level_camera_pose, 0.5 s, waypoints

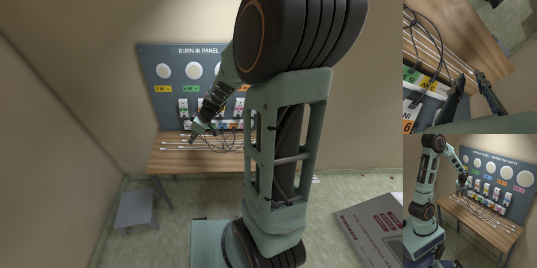R -45 536 476, -32 93 16, -46 0 -89, 29. Base. Camera 684, 0 72 69, 100 0 0
R489634369468593516454500411029 B500500500

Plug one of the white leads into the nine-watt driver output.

R468649380466593515460500408029
